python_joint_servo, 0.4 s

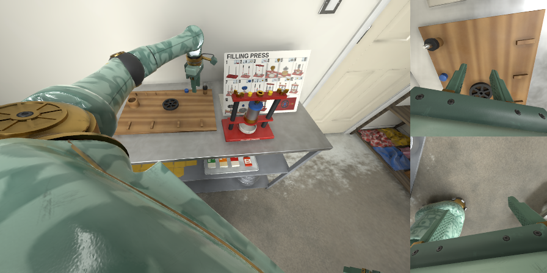R joints 21 67 -48 94 83 -72 43, 351 -449 722, 0 0 -100, 0 -100 0, 110. L joints 76 50 -63 58 110 -112 -27, 562 472 936, -1 -1 -100, -92 -38 1, 46. Torso joints 333. Base. Head 40 55. Camera 124 47 1359, 44 37 -82, 64 -77 0
right.servo_j([0.358, 1.177, -0.833, 1.636, 1.442, -1.258, 0.749])
right.gripper.move(0.110)
left.servo_j([1.330, 0.880, -1.108, 1.005, 1.927, -1.949, -0.474])
left.gripper.move(0.046)
torso.move(0.333)
base.move(0.000, 0.000, 0.000)
head.move(0.695, 0.954)

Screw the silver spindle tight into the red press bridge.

left.servo_j([1.327, 0.870, -1.105, 0.974, 1.914, -1.935, -0.497])
